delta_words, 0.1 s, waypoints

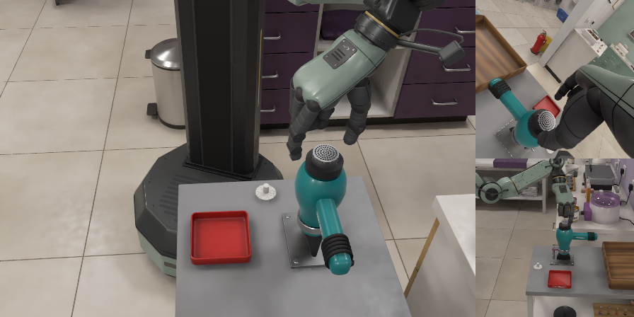R 132 491 559, 0 100 0, -93 0 -38, 49, tips 20 10 149, 20 103 150, 8 52 89, -13 48 79. Base. Camera 747, 0 68 73, 100 0 0

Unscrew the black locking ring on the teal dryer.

R right 6 down 11 away 4 cw 3 open 1t500499500i500501500m500500500r500500500 B501500500
